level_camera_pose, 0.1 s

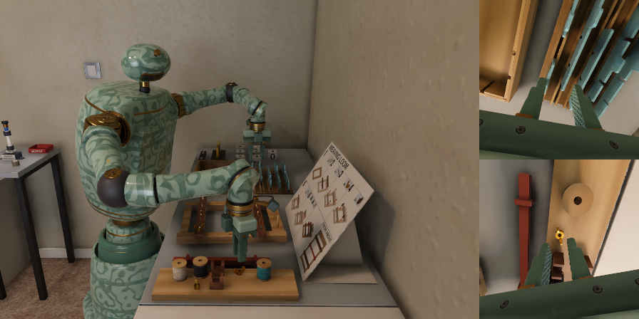R 3 522 784, 0 100 0, 36 0 -93, 24. L 74 475 1430, 0 100 0, 99 0 12, 36. Base. Camera 602, 0 32 95, 100 -1 0
R501630446500600500536500407024 L519619608500600500599500512036 B500500500

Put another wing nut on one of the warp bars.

R501636446500600500536500407024
